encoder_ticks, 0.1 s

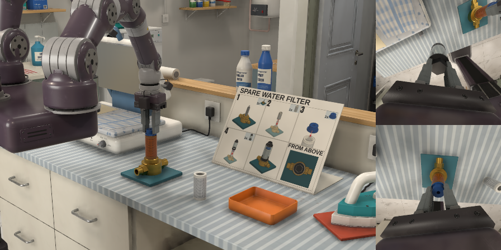R joints -32 52 20 68 0 39 -168, 476 68 167, 0 0 -100, 35 -94 0, 28. L joints 19 10 22 106 0 42 133, 394 304 335, 0 0 -100, -46 -89 0, 32. Torso joints 922. Base. Camera -488 -1241 641, 63 73 -27, 76 -65 0
1685,2637,2279,2827,2045,2494,136,28,2269,2164,2299,3250,2053,2525,3560,32,922,0,0,2048

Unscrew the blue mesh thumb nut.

1682,2635,2280,2829,2045,2494,135,0,2270,2163,2299,3251,2054,2525,3558,0,922,0,0,2048
